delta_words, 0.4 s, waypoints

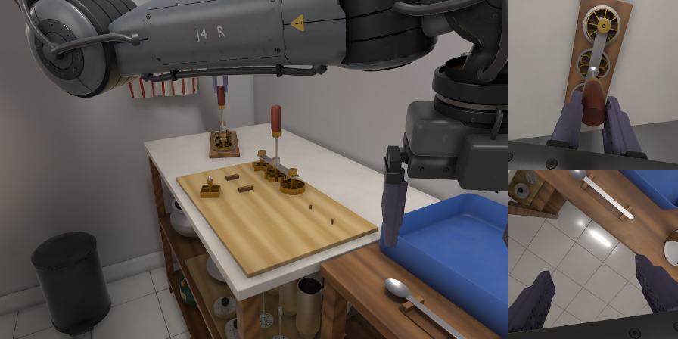R 179 180 266, 9 99 13, 96 -5 -27, 94. L -130 197 1265, 0 100 0, -99 0 -13, 26. Base. Camera 417, -1 38 92, 100 3 0

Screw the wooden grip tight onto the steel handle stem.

R right 0 L left 1 down 3 tipaway 0 open 11
